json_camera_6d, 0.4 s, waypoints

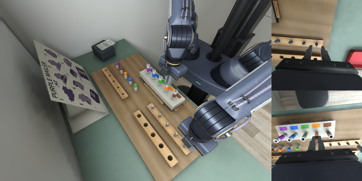R 151 -41 609, 4 59 80, 54 66 -52, 8. L 199 201 502, 4 59 80, 54 66 -52, 30. Camera 611, -4 -60 -80
{"right": {"position": [0.151, -0.041, 0.609], "rotation": [0.838, -0.458, 0.297, 0.544, 0.661, -0.517], "gripper": 0.008}, "left": {"position": [0.199, 0.201, 0.502], "rotation": [0.839, -0.456, 0.297, 0.542, 0.662, -0.517], "gripper": 0.030}}

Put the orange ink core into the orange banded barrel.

{"right": {"position": [0.151, -0.039, 0.609], "rotation": [0.838, -0.458, 0.297, 0.544, 0.661, -0.517], "gripper": 0.000}, "left": {"position": [0.201, 0.223, 0.531], "rotation": [0.839, -0.455, 0.297, 0.542, 0.662, -0.518], "gripper": 0.030}}
